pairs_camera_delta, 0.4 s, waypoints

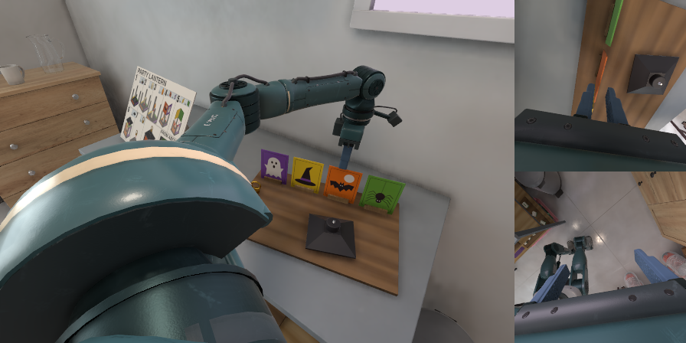R 372 327 -125, 0 80 60, 44 54 -71, 110. L 233 -26 674, -2 80 60, -40 54 -74, 20. Base. Head 64 37. Camera 1329, 0 -80 -60

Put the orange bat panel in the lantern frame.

R: position x=-1 y=+0 z=+0 | L: position x=+10 y=+1 z=-1 rotation rx=+0.2 ry=+0.9 rz=+0.5 | base forward=+0 left=+0 turn_left=+0.0 | head pan=-0.1 tilt=+0.0
